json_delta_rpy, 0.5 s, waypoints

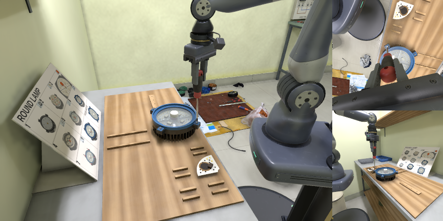R 388 9 249, 0 0 -100, 59 81 0, 31. Camera 384 696 545, 15 -84 -52, -99 -16 -2

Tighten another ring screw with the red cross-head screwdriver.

{"arm": {"position": {"x": -0.2, "y": 2.7, "z": -3.9}, "rotation": {"roll": 0.2, "pitch": -0.4, "yaw": 50.7}, "grip": 0.20}}
